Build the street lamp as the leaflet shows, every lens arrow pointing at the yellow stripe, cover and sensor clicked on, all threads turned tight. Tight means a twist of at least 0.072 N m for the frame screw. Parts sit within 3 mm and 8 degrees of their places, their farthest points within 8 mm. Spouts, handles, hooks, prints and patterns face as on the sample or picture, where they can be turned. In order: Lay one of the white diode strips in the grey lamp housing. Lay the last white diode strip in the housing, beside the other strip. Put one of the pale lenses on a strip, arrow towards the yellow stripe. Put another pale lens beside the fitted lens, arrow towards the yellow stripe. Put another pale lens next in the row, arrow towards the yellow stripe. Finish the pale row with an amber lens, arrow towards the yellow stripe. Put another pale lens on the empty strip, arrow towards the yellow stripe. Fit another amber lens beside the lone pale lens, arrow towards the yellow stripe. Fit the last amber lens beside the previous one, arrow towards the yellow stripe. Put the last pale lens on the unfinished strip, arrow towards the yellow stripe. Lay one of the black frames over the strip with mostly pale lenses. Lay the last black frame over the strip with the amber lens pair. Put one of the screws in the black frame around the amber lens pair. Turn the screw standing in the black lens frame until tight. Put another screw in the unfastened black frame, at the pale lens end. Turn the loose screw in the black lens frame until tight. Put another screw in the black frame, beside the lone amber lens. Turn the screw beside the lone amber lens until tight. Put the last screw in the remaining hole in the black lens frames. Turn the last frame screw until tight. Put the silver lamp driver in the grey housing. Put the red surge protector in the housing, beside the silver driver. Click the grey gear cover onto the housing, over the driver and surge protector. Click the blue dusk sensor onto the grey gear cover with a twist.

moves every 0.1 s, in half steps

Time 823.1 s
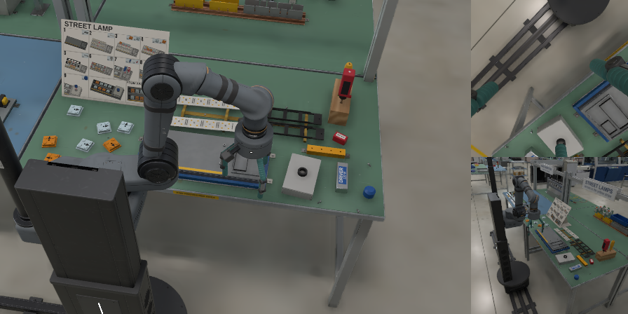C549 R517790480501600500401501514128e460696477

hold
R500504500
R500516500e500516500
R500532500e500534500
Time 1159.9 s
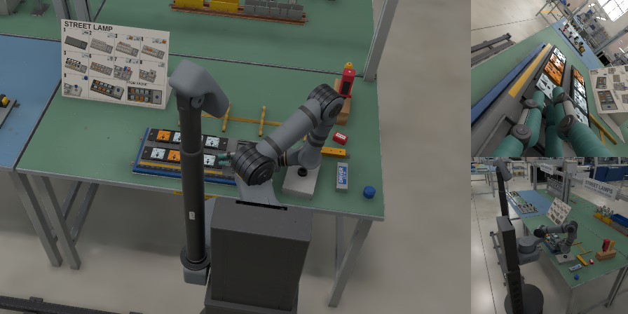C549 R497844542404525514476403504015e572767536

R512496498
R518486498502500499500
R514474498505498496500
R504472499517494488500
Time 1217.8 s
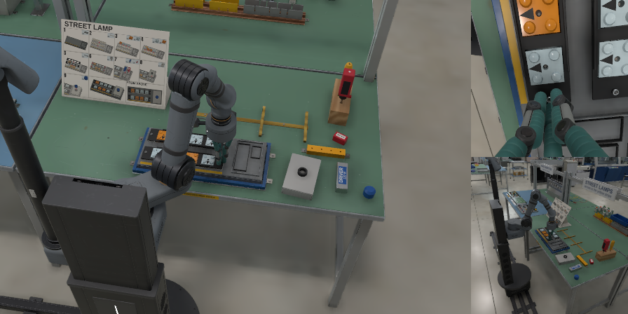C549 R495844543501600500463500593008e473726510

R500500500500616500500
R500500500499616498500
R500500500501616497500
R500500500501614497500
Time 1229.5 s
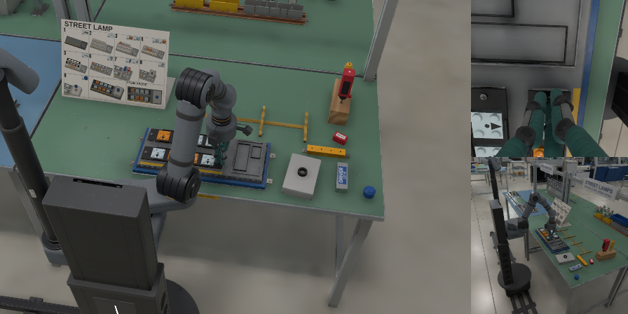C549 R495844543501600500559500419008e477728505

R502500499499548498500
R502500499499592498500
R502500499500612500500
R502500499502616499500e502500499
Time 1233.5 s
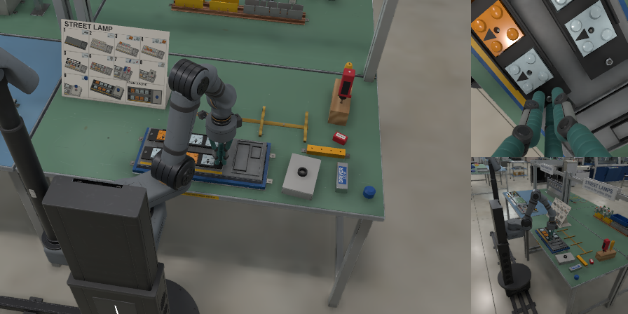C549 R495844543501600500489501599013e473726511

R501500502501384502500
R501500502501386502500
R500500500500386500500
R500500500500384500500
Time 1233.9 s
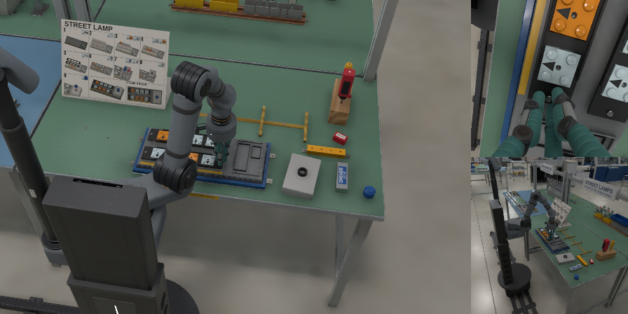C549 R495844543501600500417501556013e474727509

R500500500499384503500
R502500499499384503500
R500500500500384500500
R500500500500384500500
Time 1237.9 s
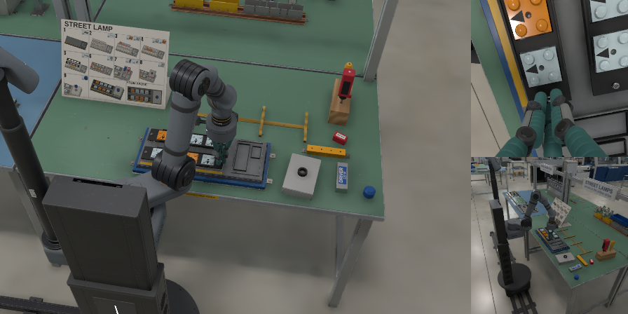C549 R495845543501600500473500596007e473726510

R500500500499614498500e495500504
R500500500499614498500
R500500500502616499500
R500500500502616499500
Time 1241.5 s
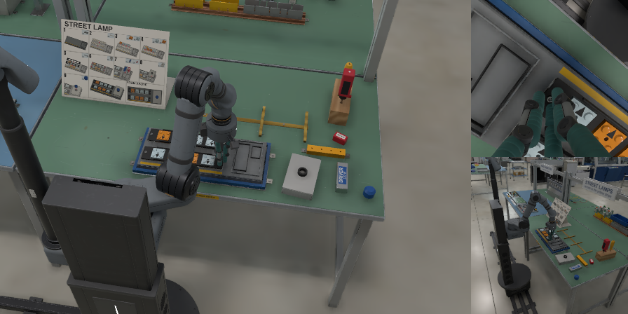C549 R495845543501600500480500402012e476728507

R500500500500384500500
R500500500500384500500
R500500500500392500500
R500500500501432502500
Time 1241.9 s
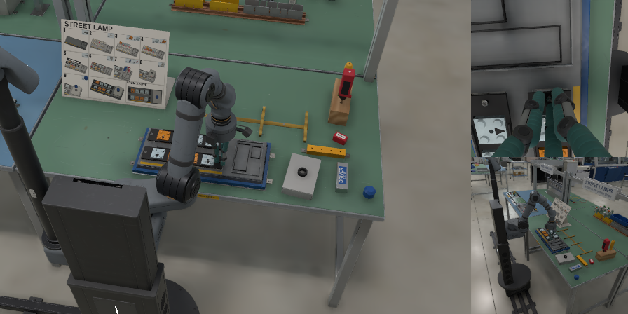C549 R495844543501600500557500418012e477728506

hold
R500500500500498500500
hold
hold
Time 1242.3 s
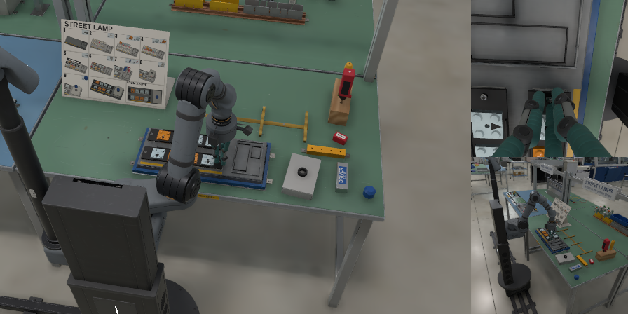C549 R495844543501600500560500420012e477728505

R500500500500500500488
hold
hold
hold
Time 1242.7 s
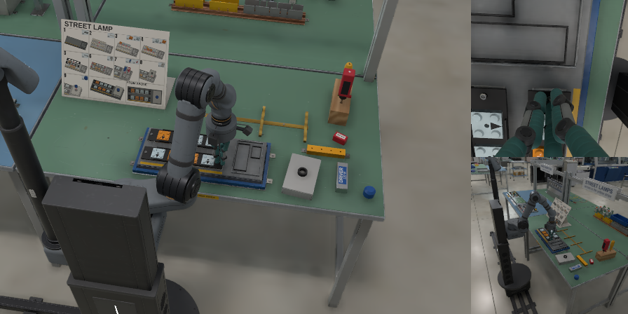C549 R495845543501600500560500420008e477728505

hold
hold
R502498499500508500500
R502498499500546500500
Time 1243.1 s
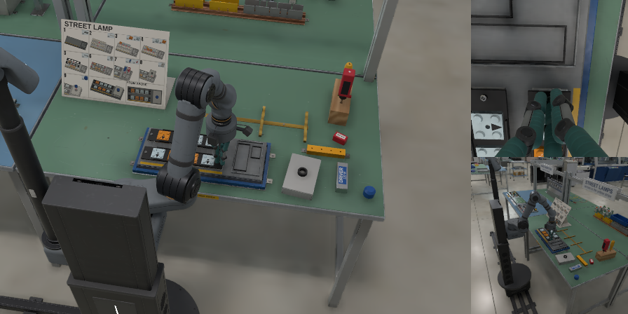C549 R495845543501600500555500416007e477728505

R502498499499588498500e500502500
R502500499499608498500
R502500499502612499500
R502500499502612499500
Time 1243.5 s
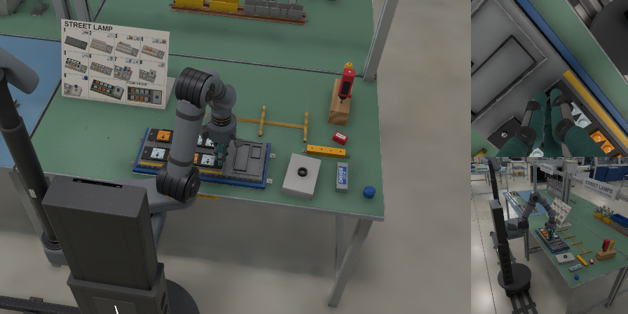C549 R495845543501600500489500401007e477728506

R502498499500612500500
R502498499500610500500
R502498499499606498500
R502498499499582498500
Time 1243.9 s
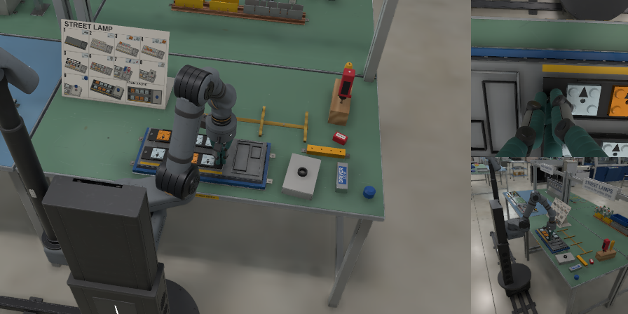C549 R495845543501600500419501441007e476728507

R502498499500552500500
R502498499502538499500
R502498499502538499500
R502498499500538500500
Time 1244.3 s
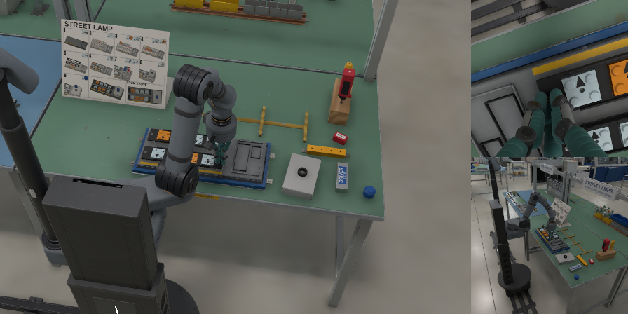C549 R495845543501600500403501476007e476727507

R502498499500542500500
R502498499499566498500
R500498500499594498500
R500498500501608497500
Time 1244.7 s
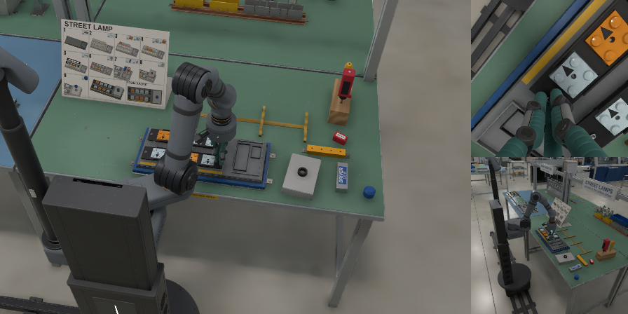C549 R495845543501600500402501522007e475727509

R500498500502612499500
R500500500502612499500e499498503
R500500500500612500500
R500500500502612499500
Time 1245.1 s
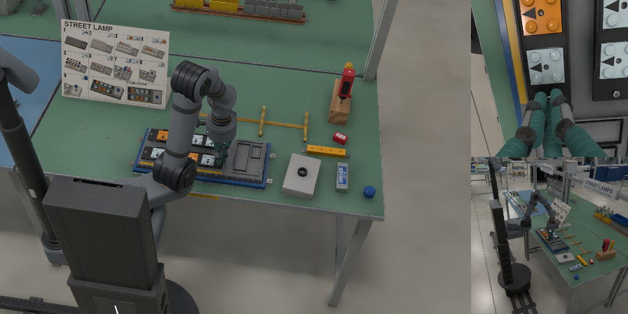C549 R495845543501600500451500587007e474726510

R500500500501610497500
R500498500499610498500
R500498500500612500500
R500498500502612499500
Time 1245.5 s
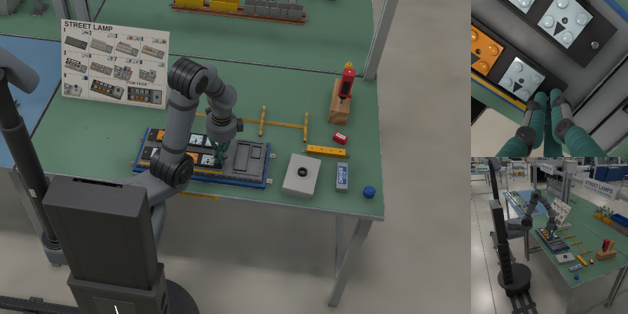C549 R495845543501600500532500595007e472726512

R500500500501606497500
R500500500499580498500
R500500500500470500500
hold
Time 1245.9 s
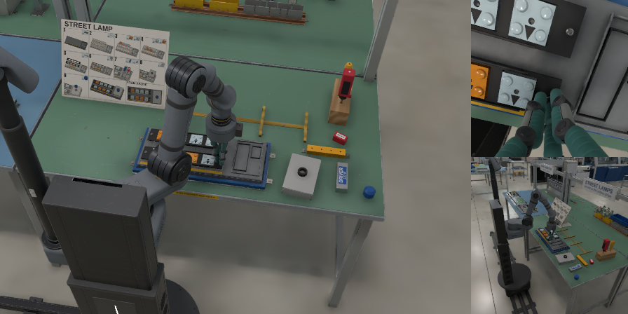C549 R495845543501600500558499582007e471726513

hold
hold
hold
R500500500500546500500
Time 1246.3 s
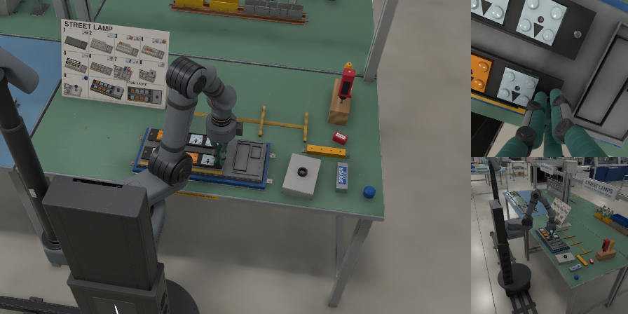C549 R495845543501600501559499581007e471726512

R500500500500590500500
R500500500500608500500
R500500500500604500500
R500500500500578500500
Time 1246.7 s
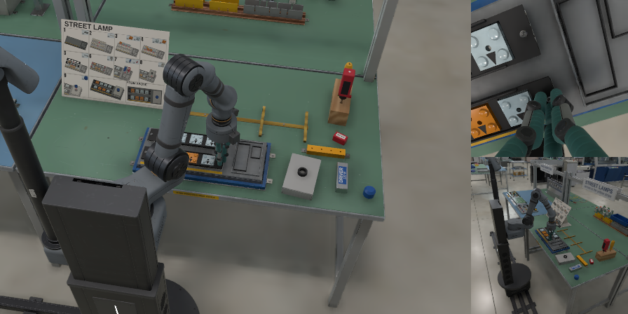C549 R495845543500600501598499518008e469725514

R498500501500552500500
R500500500500538500500
R500500500500536500500
R500500500500536500500
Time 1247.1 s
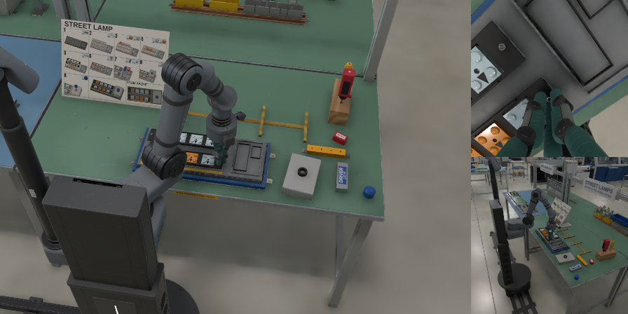C549 R495845543501600501599500488007e468725515

R498500501500534500500
R498500501500520500500
hold
hold
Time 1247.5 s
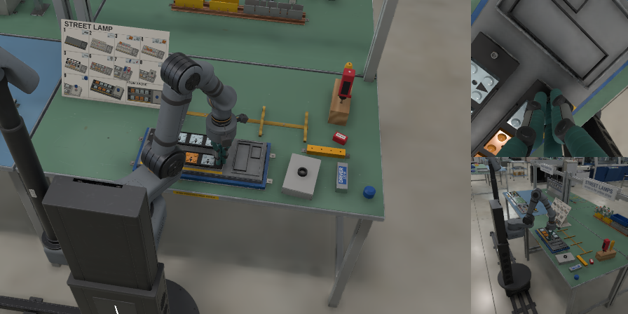C549 R495845543501600501597499476007e467725516

R500500500500524500500
R498500501500546500500
R498500501500554500500e500500500
R498500501500552500500
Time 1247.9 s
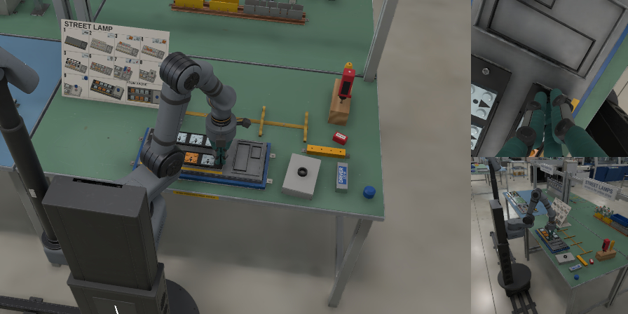C549 R495845543501600500584499446007e467725516

R498500501501534502500
R500500500500498500500
hold
hold
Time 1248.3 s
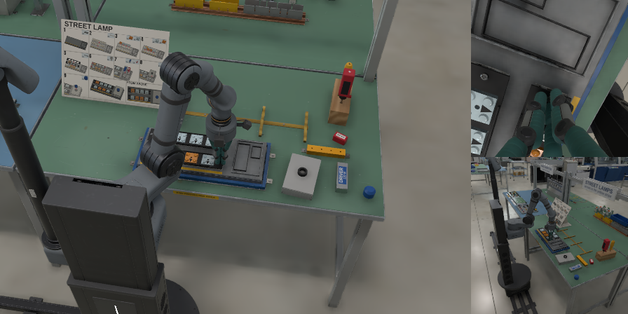C549 R495845543501600501582499443007e467725516

hold
hold
R498500501500500500510
R500500500500500500505
R500500500
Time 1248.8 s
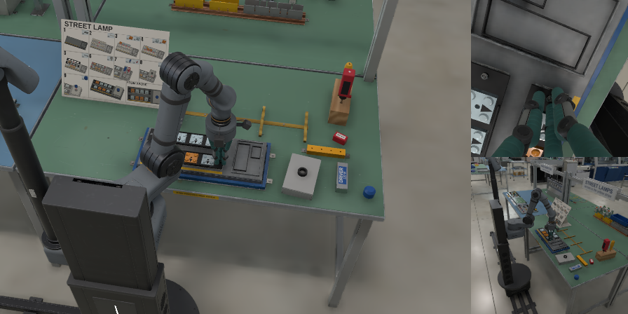C549 R495845543501600501582499443012e467725516

hold
hold
R500484500
R500464500
R500452500
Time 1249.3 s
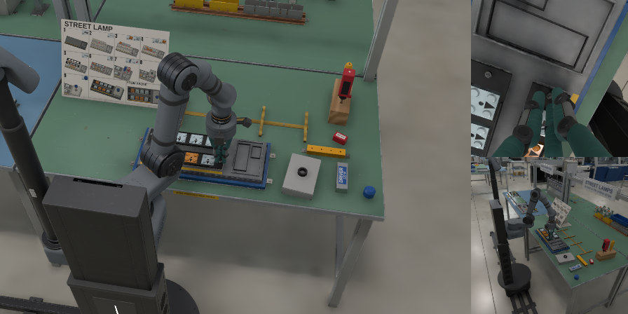C549 R495841543501600501582499443012e464724514

R500450500
R500466500
R500488500
hold
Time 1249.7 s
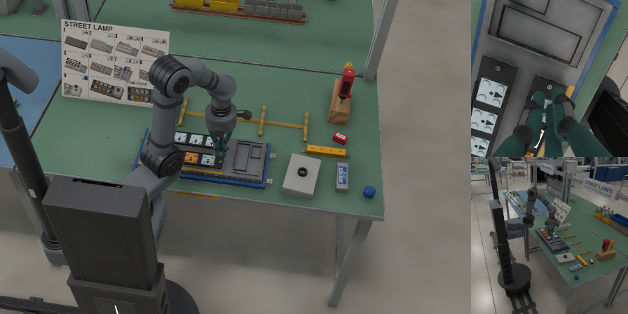C549 R495834543501600501582499443012e461723510

R500500500
hold
hold
B500496500
B500487500
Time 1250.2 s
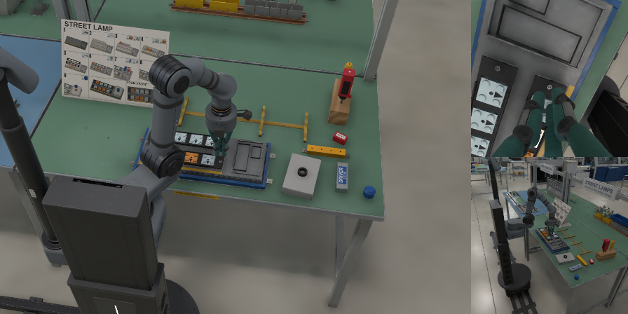C549 R495833543501600501582499443012e461723510

B500474500
B501462500
B501452500
B500445500
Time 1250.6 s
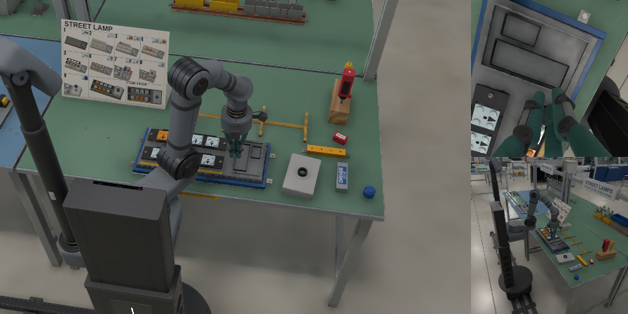C549 R507833542501600501582499443012e476723508

B500439500
B501436500
B501436500
B500438500
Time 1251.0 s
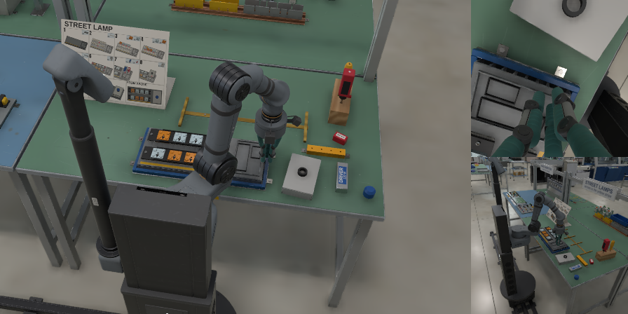C549 R538834537501600501582499443012e503723504

B500442500
B501448500
B501457500
B500468500
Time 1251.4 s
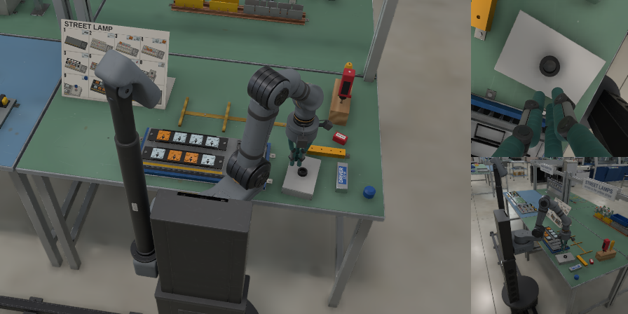C549 R561834534501600501582500443012e526723501

B500479500
hold
hold
R496500501
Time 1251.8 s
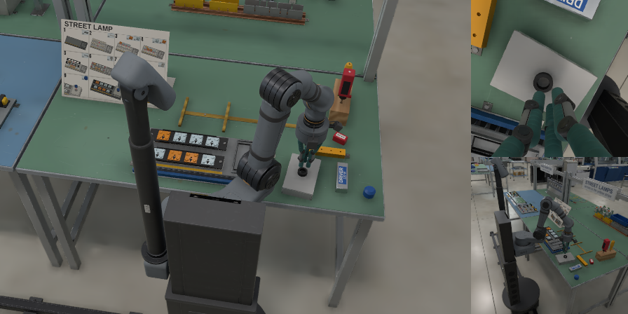C549 R566834533501600501582500443012e532723500

hold
hold
hold
hold
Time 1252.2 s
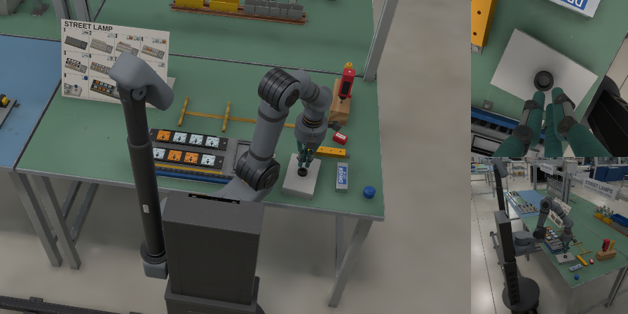C549 R566834533501600501582499443012e531723500

R511498501500486500540
R528496502500472500540
R545494503500456500540
R553494502500442500540
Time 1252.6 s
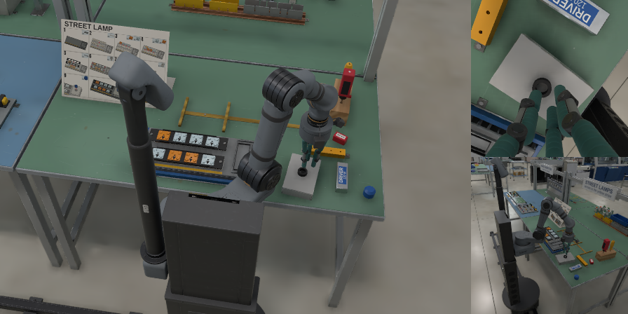C549 R571833533501600501592499460025e535724500

R557492503500436500540
R560490504500434500538
R560492504500434500500
R559492503500434500500
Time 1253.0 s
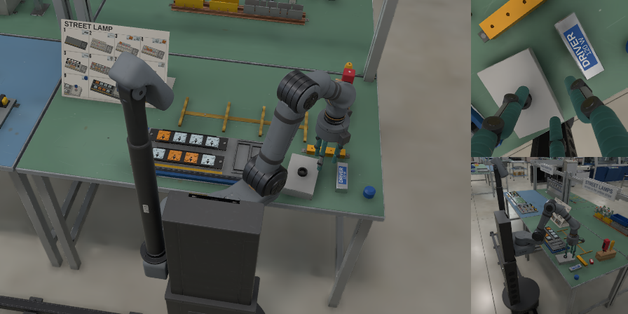C549 R584831534501600500600499509061e545726501

R559492503500434500500
R562492504501432502500
R562500504501434502500
R557510503502436499500
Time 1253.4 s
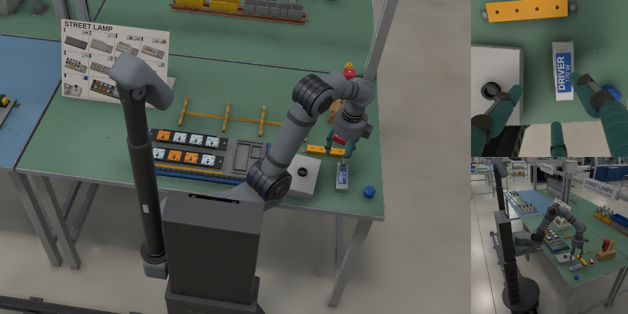C549 R597830535499600500583501556072e556730502

R547528502502448499500
R534542502502462499500
R520554502501480497500
R507558502501492497500
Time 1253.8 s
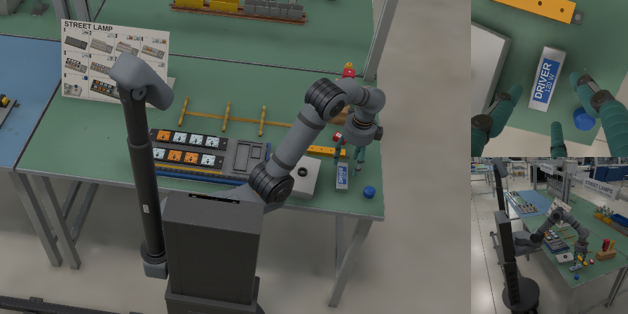C549 R605838535500600500563500577072e564735504

R501552502
R500542500
R499526498
R500508500500500500500
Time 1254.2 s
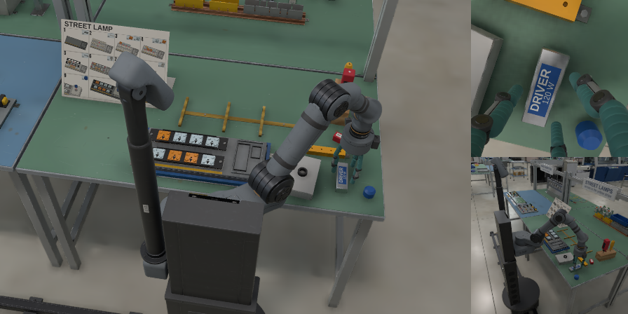C549 R605848535500600500563500578072e567738507

hold
hold
R500512500502500499500
R501524502
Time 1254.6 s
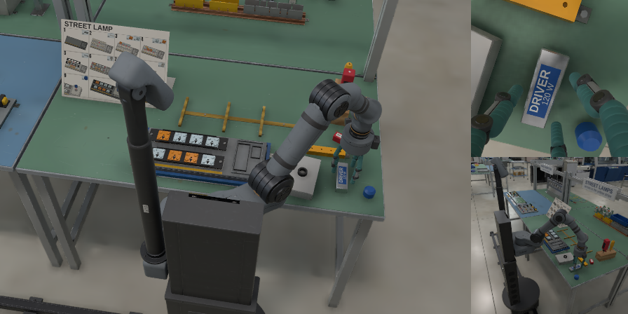C549 R605849535500600501562499578072e568738507

R501530502502500499500
R499526503
R499514498
R499504498
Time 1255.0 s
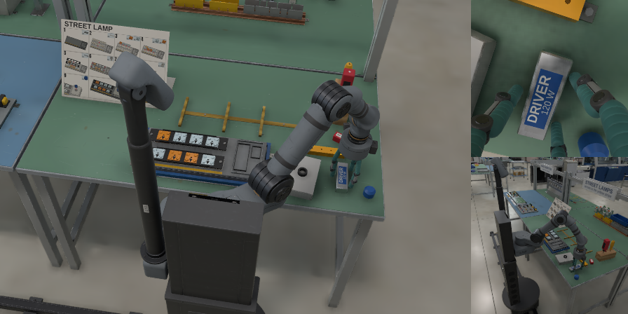C549 R605854536500600501562499578072e569740508

hold
R501500502500500500478
hold
R500500500
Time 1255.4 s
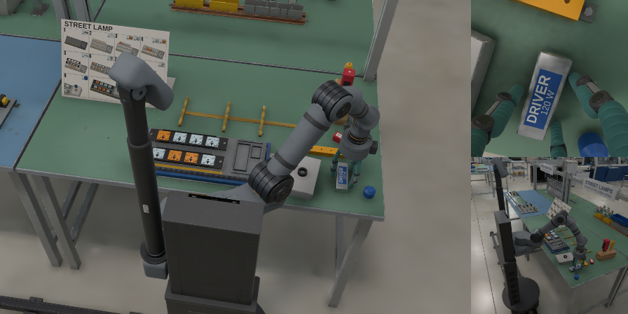C549 R605854536500600501562499578070e570740508

hold
hold
hold
hold
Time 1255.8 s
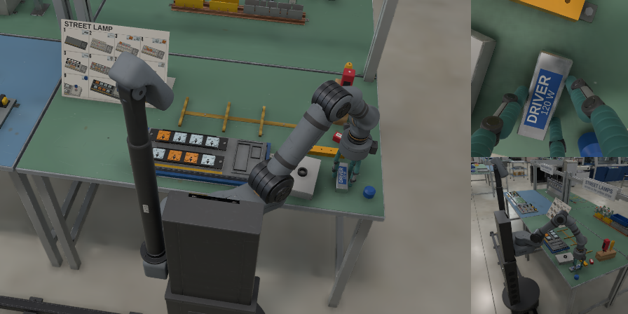C549 R605854536500600501562499578057e570740508

hold
R500496500500500500490
R500478500
R498456501
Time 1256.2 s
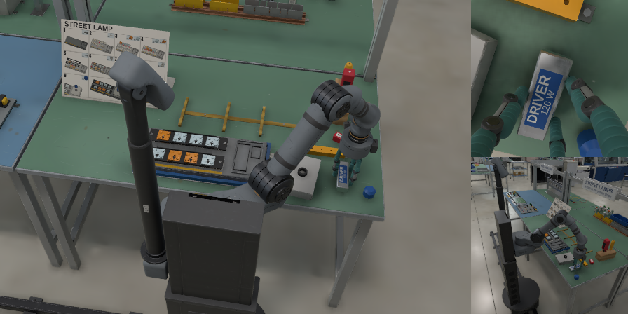C549 R605851536500600501562499578057e569739508

R496434499
R488420502
R463428507e456468478
R433448512e447468483
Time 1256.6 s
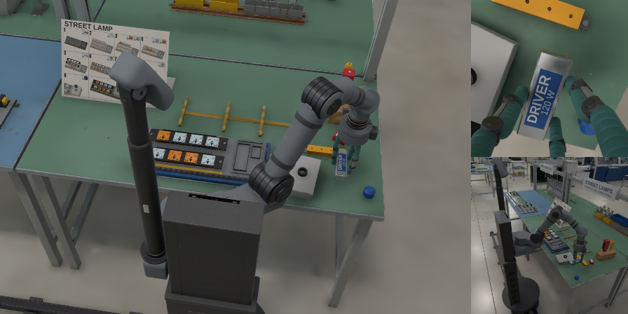C549 R599836537501600502562498578057e561733503

R412472515
R401490518
R397498519
R397500517498500501500
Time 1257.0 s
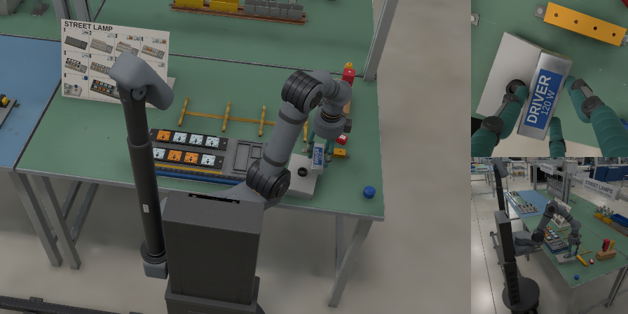C549 R578834541501600502562498578057e547727502

R396500515
R397498517
R397498519499498503500
R397500517
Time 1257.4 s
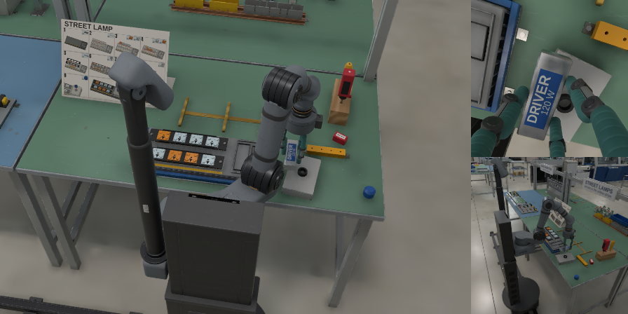C549 R555834544501600501562498579057e533724502

R397500517499500503500
R397498517
R397498519e458498505
R399500519e461498508
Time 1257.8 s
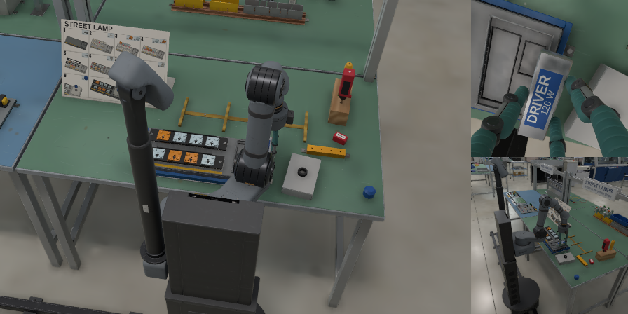C549 R532834549501600500562499578057e522723503

R407506516e462500514
R416512513e467502521
R444524509e477504528
R472532504e489506533
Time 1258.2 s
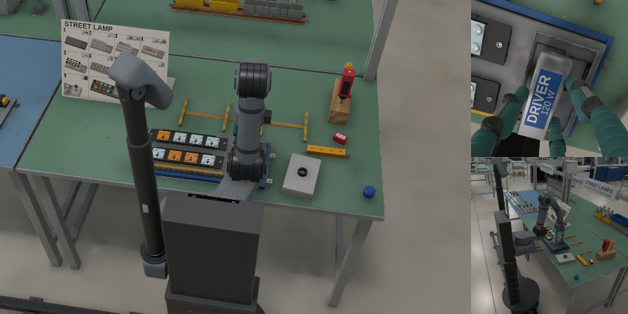C549 R517838551500600500562500578057e515723507

R490522503e498506521
R498504501500500500500
hold
hold
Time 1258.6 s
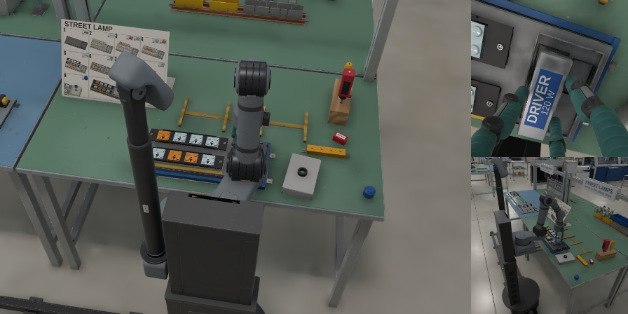C549 R516840551500600500562500578057e514723510

R500500500
R498504501
R498506501501500502500
R498506501503500501500
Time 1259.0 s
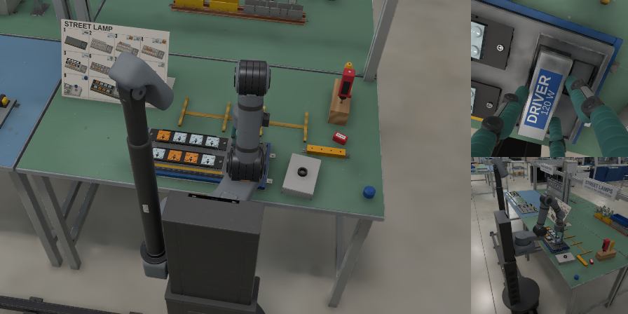C549 R516841551500600501562500578057e514723511

R498504501
R498502501
R498504501
R500506500
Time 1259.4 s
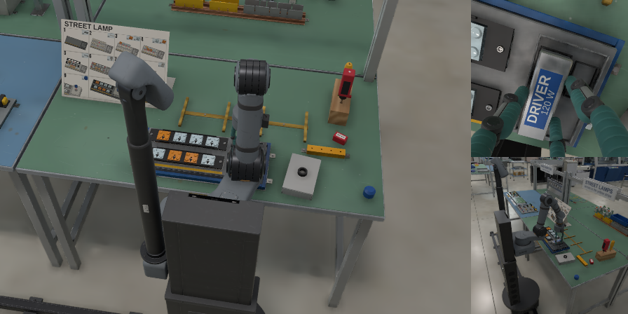C549 R516842552500600501562499578057e514724511

R500506500
R500506500
R500506500
R500504500
